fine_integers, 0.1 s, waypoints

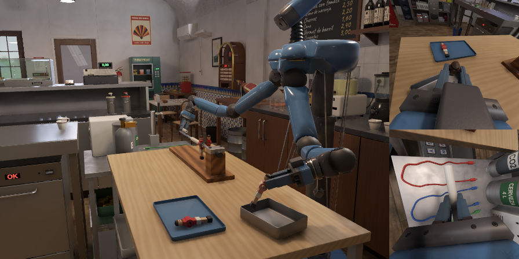R 684 -365 73, 26 50 -82, 79 38 49, 18. L 256 781 130, 94 -3 -33, -3 -100 0, 25. Base. Camera 389 1727 483, 10 -98 -19, -99 -10 -2
68398,-36472,7338,-14657,-25942,-9293,1785,25635,78083,12973,25504,-301,18044,2537,0,0,0

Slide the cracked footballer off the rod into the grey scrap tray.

68353,-36479,7374,-14757,-25777,-9255,0,25635,78083,9773,25522,-289,18040,0,28,-2,-1
